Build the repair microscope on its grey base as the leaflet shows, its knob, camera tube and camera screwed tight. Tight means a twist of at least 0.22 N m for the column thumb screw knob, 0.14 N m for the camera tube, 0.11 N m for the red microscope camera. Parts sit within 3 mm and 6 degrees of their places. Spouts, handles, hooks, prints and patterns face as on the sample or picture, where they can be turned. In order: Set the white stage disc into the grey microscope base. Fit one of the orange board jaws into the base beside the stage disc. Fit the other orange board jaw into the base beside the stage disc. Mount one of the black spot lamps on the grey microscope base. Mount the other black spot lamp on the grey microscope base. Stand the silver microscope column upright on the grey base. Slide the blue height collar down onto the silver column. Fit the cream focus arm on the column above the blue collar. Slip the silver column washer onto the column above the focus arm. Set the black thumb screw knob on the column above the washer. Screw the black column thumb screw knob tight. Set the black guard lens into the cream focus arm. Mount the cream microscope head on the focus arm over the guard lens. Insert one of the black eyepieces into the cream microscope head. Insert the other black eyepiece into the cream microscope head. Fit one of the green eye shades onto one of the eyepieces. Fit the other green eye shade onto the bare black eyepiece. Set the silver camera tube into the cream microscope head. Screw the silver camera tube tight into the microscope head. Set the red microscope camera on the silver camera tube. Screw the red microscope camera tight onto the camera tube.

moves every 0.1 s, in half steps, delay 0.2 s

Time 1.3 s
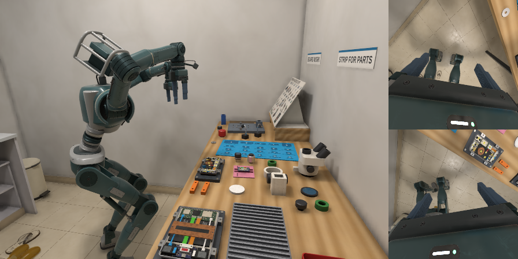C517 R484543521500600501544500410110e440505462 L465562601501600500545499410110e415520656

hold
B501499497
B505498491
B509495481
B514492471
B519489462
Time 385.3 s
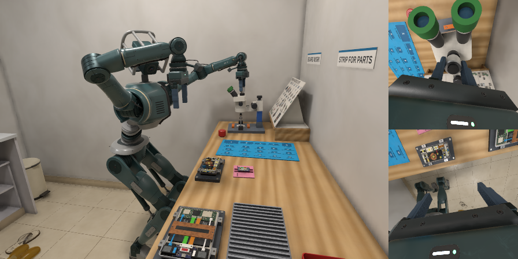C517 R488543471501600500476500403110e415505454 L583553637504600500554498584035e513521662

hold
hold
L500502502
L500494502
L500490500
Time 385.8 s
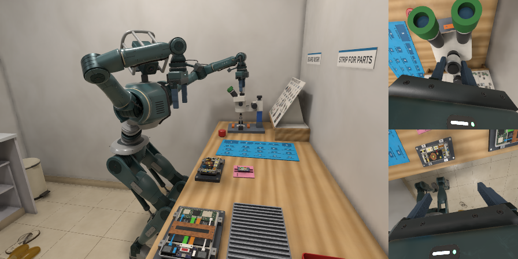C517 R487543471501600500476500403110e415505454 L583554637505600499554498584035e513522662

L498486498
L498488498
hold
L502496500
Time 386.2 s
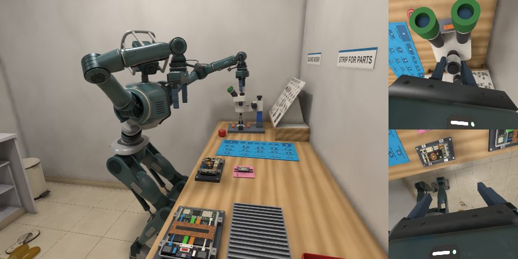C517 R488543471501600500476500403110e415505454 L583552638504600500554498584035e513521661

hold
hold
hold
hold
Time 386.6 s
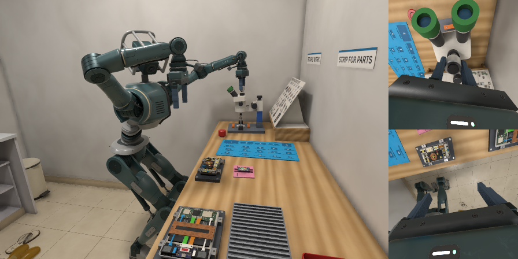C517 R488543471501600500476500403110e415505454 L583551637504600500554498584035e513520661

L498506502
L496510503500502500500
L498512502
L500510500
L500510500
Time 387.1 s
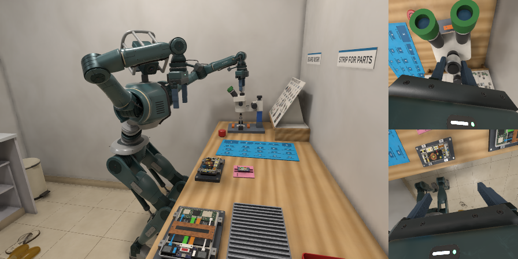C517 R488543471501600500476500403110e415505454 L582553638504600500555498584035e513521662

L500510500
hold
hold
hold
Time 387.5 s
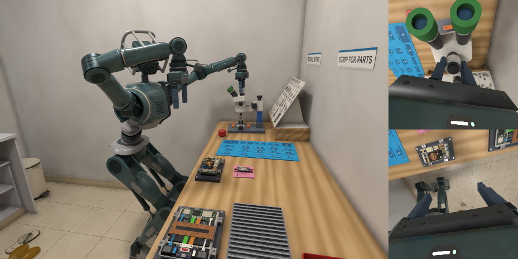C517 R488543471501600500476500403110e415505454 L583555638504600500555498584035e513522663

L500504500
L500506500500506500500
L500506500502542502500e498496500
L500504500504582501500
L500504500504602501500
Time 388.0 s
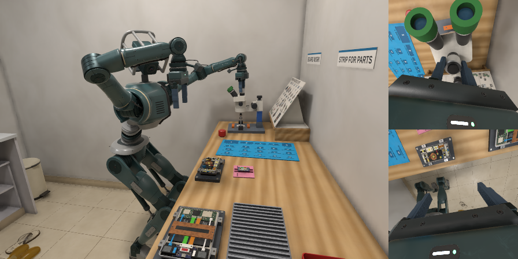C517 R488543471501600500476500403110e415505454 L583555638504600499556498583035e513522663

L500504500504606501500
L500504500504606501500
L500504500504606501500
L500504500506606501500
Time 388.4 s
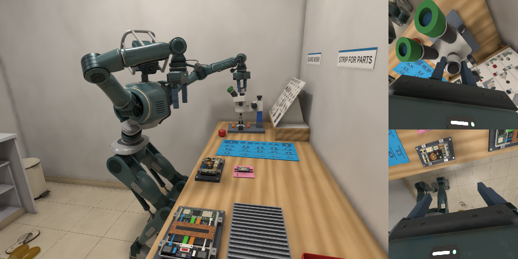C517 R488543471501600500476500403110e415504454 L583555638504600499595496531035e513523663

L498504500506606501500
L498504500504606501500
L498504500504606501500e500500500
L498504500504606501500
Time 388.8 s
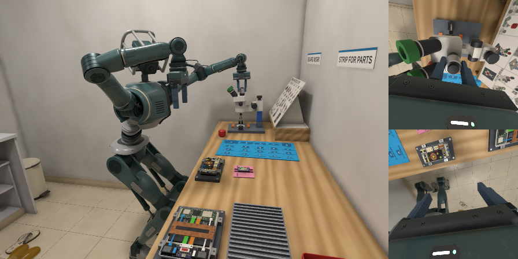C517 R488543471501600500476500403110e415504454 L583555638505600500590496457035e513524664

L498504500507608503500
L498504500507608503500
L498504502504600501500
L498504502504562501500
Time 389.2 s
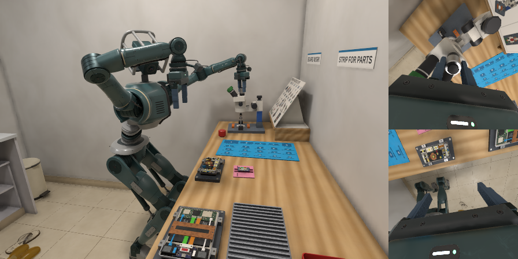C517 R488543471501600500476500403110e415504454 L583555638505600500534498406035e513524664

L498504502502524502500
hold
hold
L498504502502500502510
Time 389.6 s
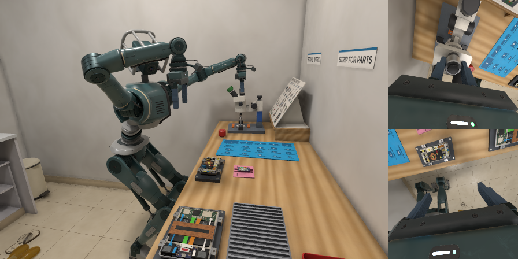C517 R488543471501600500476500403110e415504454 L583555638505600499488500401035e514525664

L498504502502500502509
hold
hold
L500500500500492500500
